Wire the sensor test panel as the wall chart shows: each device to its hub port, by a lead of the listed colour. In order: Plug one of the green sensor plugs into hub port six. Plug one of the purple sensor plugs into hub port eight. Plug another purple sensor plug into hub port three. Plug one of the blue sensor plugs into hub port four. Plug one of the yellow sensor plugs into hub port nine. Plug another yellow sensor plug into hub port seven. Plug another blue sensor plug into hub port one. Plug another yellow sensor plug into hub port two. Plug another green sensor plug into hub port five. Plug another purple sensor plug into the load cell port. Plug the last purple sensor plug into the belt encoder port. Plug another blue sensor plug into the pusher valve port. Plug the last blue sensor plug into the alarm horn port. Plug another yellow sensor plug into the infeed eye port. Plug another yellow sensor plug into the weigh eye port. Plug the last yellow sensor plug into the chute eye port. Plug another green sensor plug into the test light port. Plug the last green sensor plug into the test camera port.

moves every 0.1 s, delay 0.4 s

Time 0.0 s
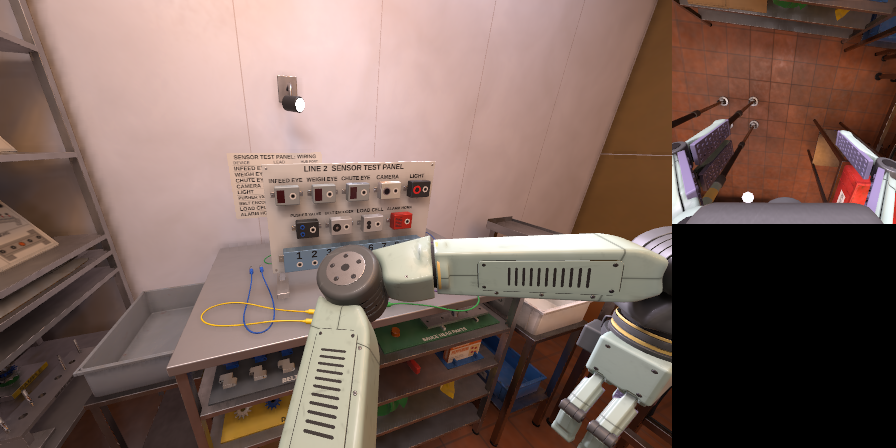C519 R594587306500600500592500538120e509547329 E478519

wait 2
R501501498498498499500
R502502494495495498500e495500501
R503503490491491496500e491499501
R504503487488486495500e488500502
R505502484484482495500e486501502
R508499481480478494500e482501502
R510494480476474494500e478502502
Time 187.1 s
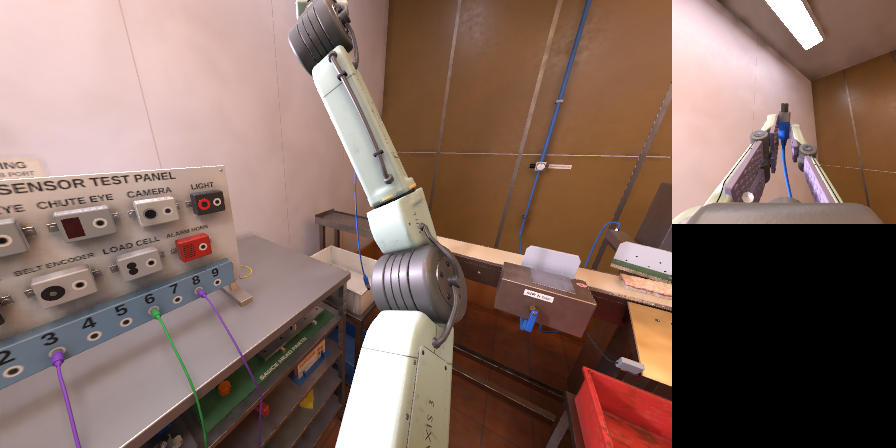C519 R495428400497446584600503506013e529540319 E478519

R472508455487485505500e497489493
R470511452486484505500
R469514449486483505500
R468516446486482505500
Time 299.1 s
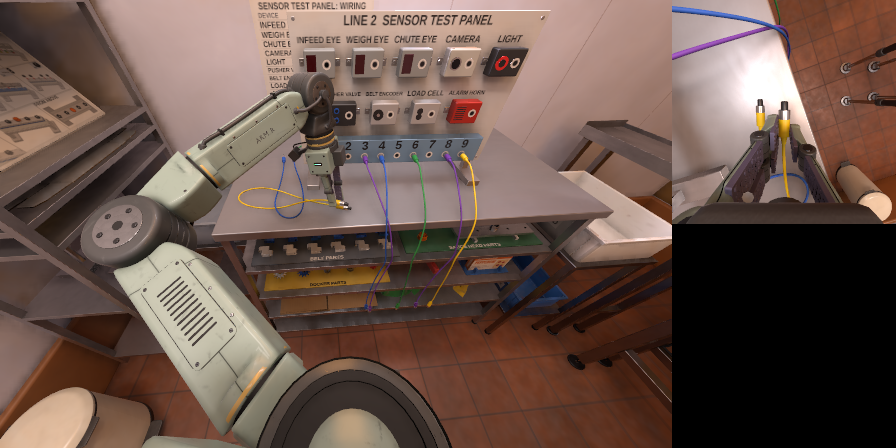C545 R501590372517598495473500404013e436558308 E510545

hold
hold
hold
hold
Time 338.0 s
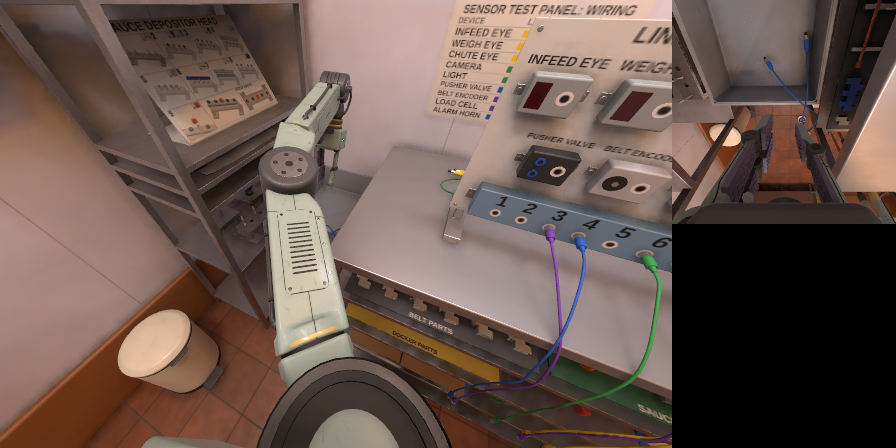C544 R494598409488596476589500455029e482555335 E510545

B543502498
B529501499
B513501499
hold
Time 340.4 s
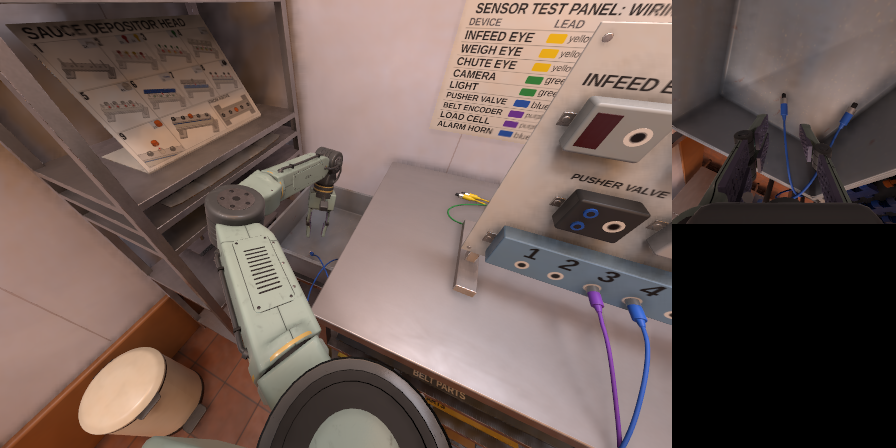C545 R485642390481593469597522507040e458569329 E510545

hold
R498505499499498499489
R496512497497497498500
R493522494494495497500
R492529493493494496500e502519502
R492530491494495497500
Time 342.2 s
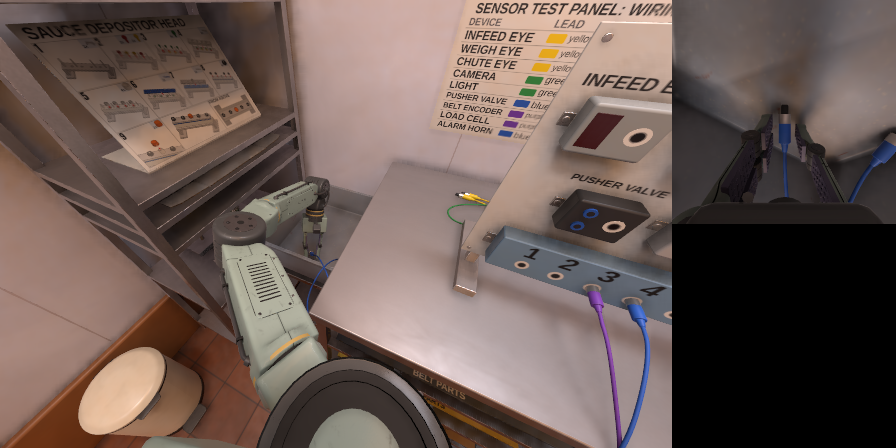C545 R480664383490590458598517514029e455583328 E510545

hold
R501499500
hold
hold
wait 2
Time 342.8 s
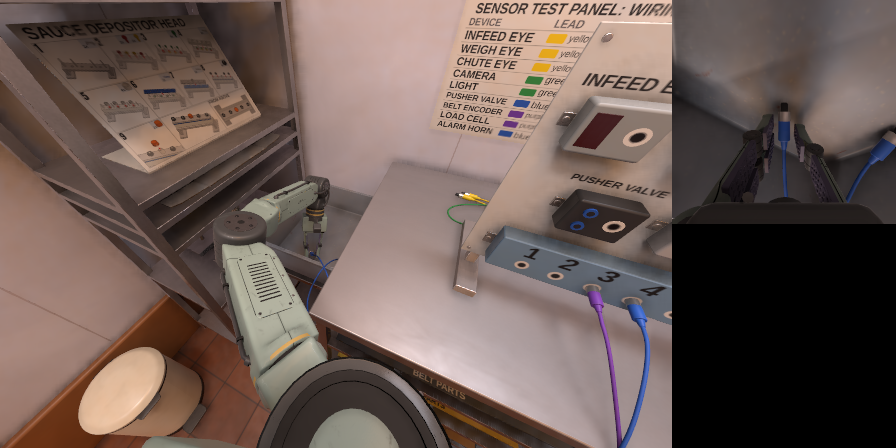C545 R480664383490590457597518514019e456583328 E510545

hold
hold
hold
R501489499502501503500e497487498
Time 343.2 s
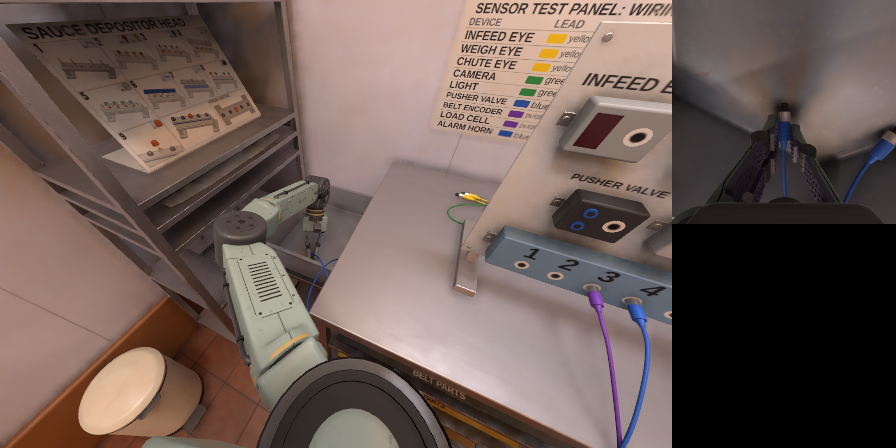C545 R481664383490590457597518514013e456583328 E510545

R502475498505502506500e492476496
R504456496510503509500e488462492
R505443495513503511500e487454488
R505437495514503511500e489449484
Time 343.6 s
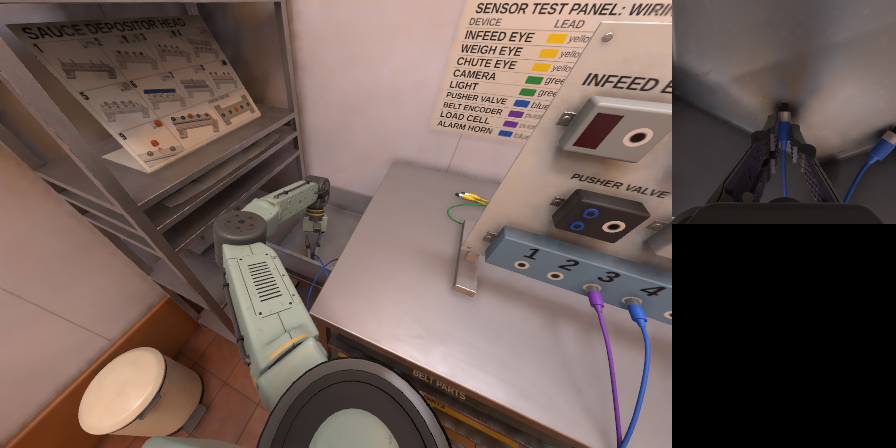C545 R481662383489590458597519514013e455582328 E510545

R505434494515502510500e491447481
R505436493515502508500e493451479
R504435494515503507500e494454477
R504437494515503506500e493464477
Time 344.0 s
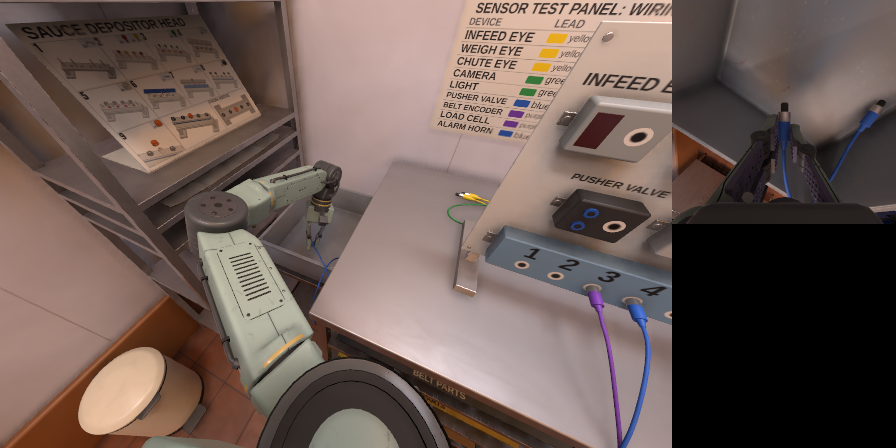C545 R482644381476593473595529514013e451569324 E510545

R504435494516503505500e491473476
R503436493516503505500e490480477
R502436493516503504500e489486478
R502435494516503503500
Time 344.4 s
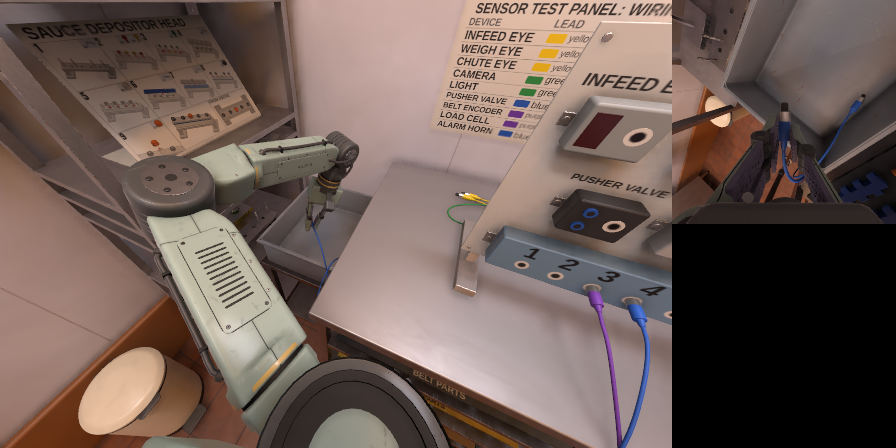C545 R484618379464593495592536517013e448548316 E510545

R501436494516503503500
R502434493517503503500e493488480
R501436493517503502500e492493482
R501435493518503501500e492499487
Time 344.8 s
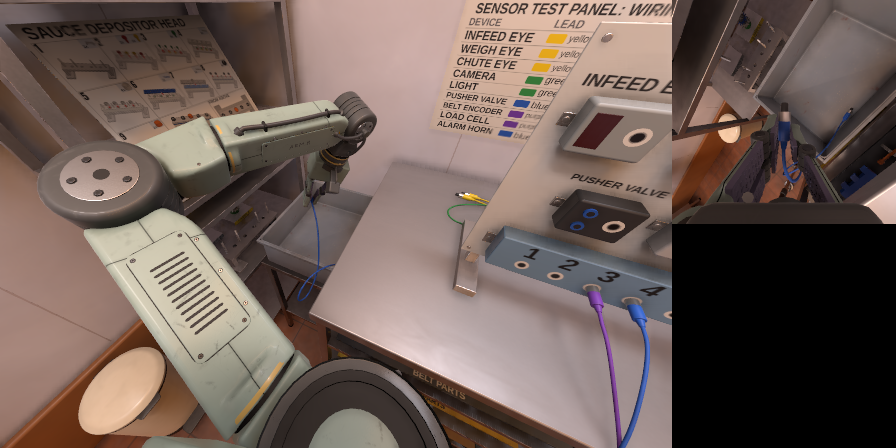C545 R486591376459589519590537522013e443539305 E510545

R500435493518503501500e494498488
R501436492518503501500e495500491
R500436493518504501500e497500494
R500434493518504501500e497501497
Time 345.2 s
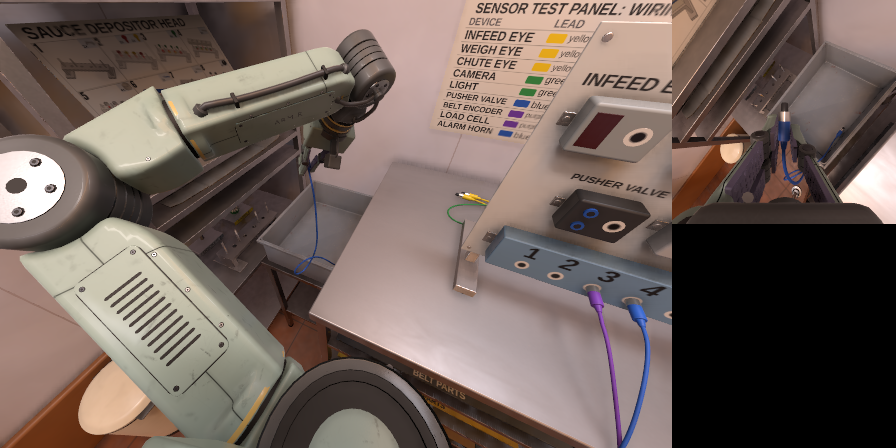C545 R486564373458580542590533527013e440533296 E510545

R499434492518504501500e498498496
R500435492519504500500e500498498
R499433492520504500500e500498498
R499435493519504500500e501498499
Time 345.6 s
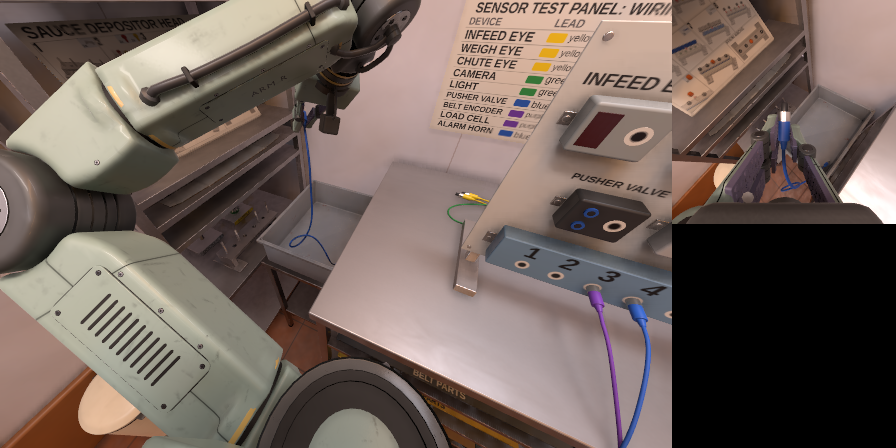C545 R487533369461564566592526529013e438533292 E510545

R499434493520504500500e503498502
R499434492520505500500
R498433491521505500500
R497434492521505500500e502497501
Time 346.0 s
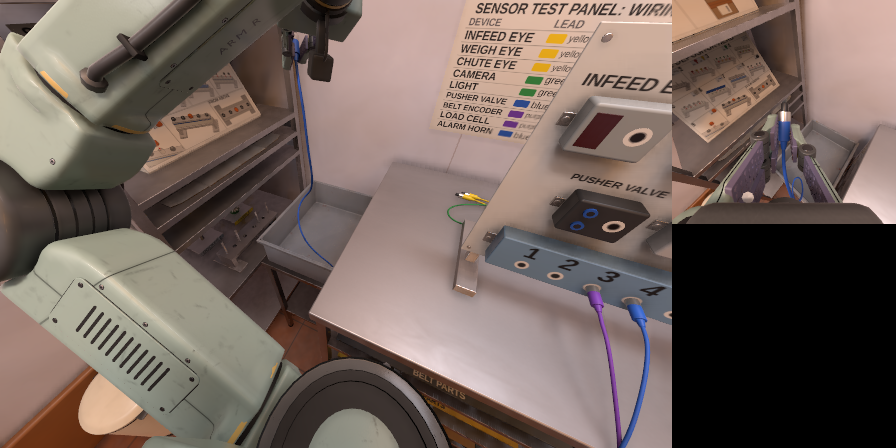C545 R487510366465547581593519530013e438532291 E510545

R497436492521504500500
R498445494519504500500
R498453495516503501500e503501506
R498462496513503501500e503501506
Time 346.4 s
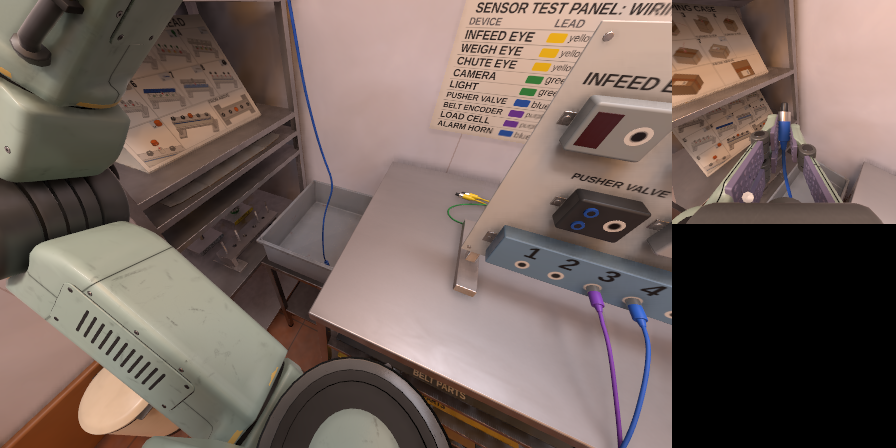C545 R486479361471520594596510527013e439529291 E510545

R498469497511502500500e502500503
R499476498509502500500
R499481499507502500500
R499484499506501500500
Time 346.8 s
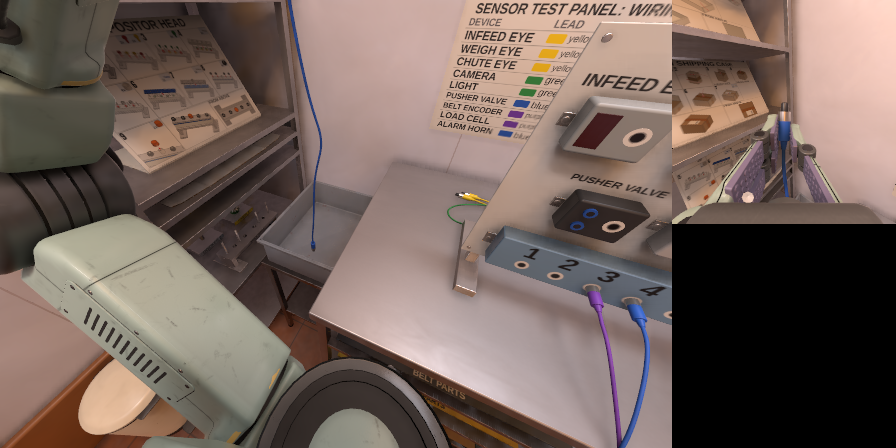C545 R486459358476498597597504524013e441528293 E510545

R499486498506501500500
R499486498505501500500
R499487499505501500500
R499487499505501501500
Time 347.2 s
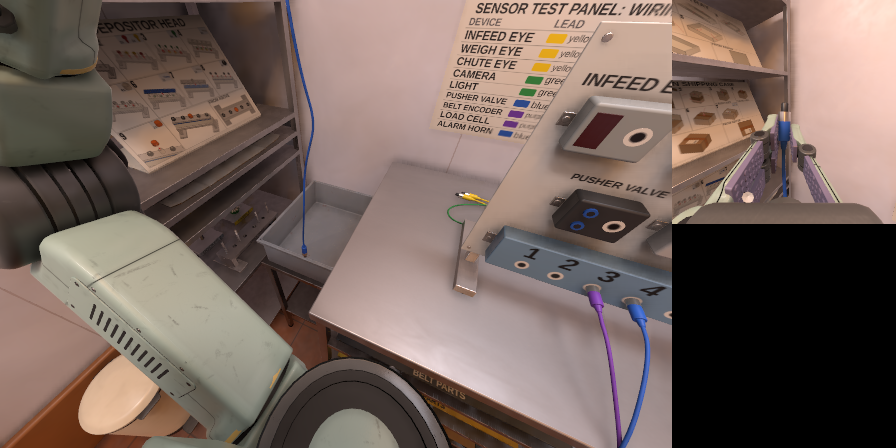C545 R485451358478489597598502522013e442528293 E510545

R500487498505501501500e499500498
R499487498505501500500e499499498
R500487498506501500500
R499487499506501500500
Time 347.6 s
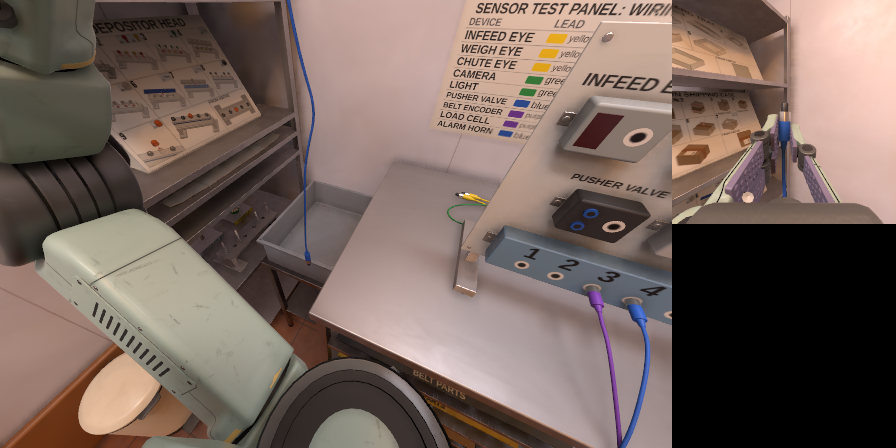C545 R485445357480481596598501521013e442528294 E510545

R499487499506501500500
R499487498505501500500
R500487498505501501500
R500487499506501501500
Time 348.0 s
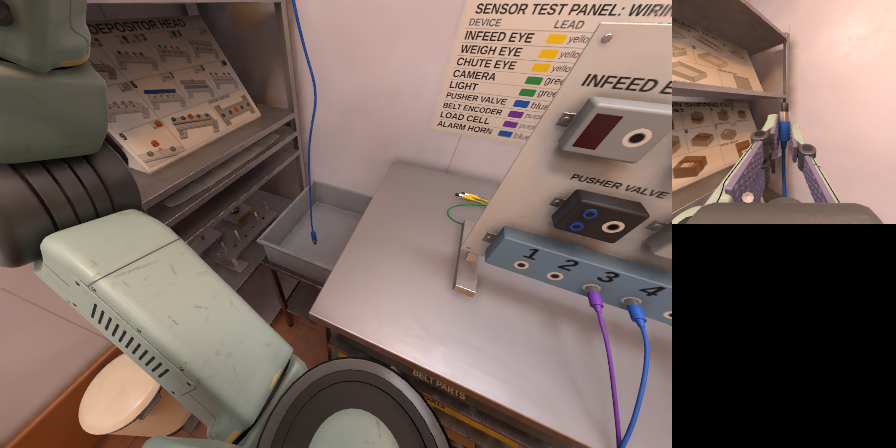C545 R485440356481474595598500519013e442528293 E510545

R500487499506501501500
R499488499506501500500
R499487498506500500500
R499486499507500501500e499501500
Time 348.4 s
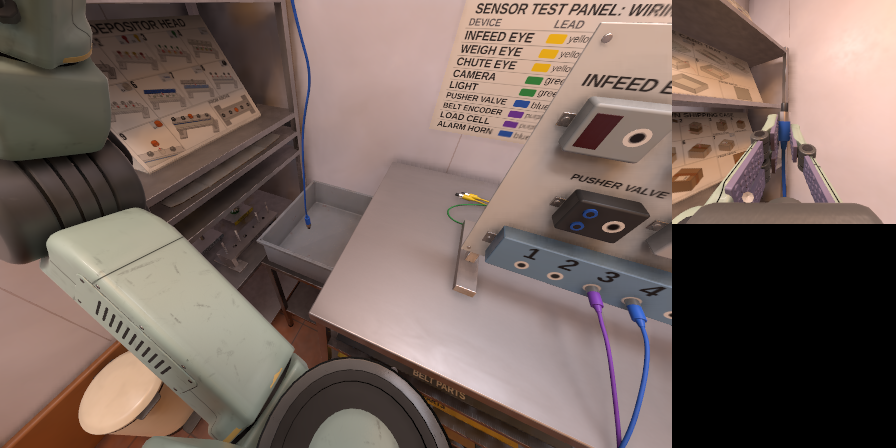C545 R485434356483466593598499518013e442528295 E510545

R499483500509501502500e499503501
R499482502514500503500e498509506
R499483504517499503500e498513510
R500489506514498503500
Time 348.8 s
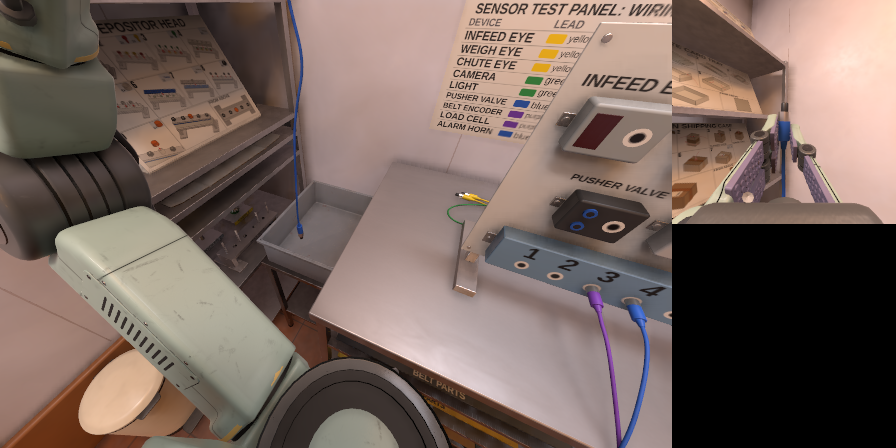C545 R484429355483460590598498517013e443528295 E510545

R501495507508498503500
R501498505
R500499503501499501500
hold
